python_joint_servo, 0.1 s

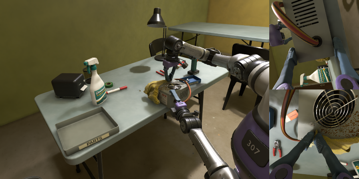R joints -18 77 41 121 -98 115 -97, 330 -506 105, 7 -12 -99, 88 47 0, 2. L joints 49 -15 -83 76 -140 6 -83, 347 -368 43, 9 -100 -1, 0 1 -100, 89. Torso joints 38. Camera 582 389 548, -5 -88 -48, -99 9 -7
right.servo_j([-0.317, 1.352, 0.718, 2.114, -1.704, 2.000, -1.686])
right.gripper.move(0.002)
left.servo_j([0.858, -0.254, -1.452, 1.318, -2.444, 0.097, -1.443])
left.gripper.move(0.089)
torso.move(0.038)

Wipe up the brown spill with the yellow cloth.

right.servo_j([-0.317, 1.352, 0.717, 2.113, -1.703, 1.999, -1.686])
right.gripper.move(0.000)
left.servo_j([0.855, -0.254, -1.454, 1.314, -2.447, 0.083, -1.446])
left.gripper.move(0.080)
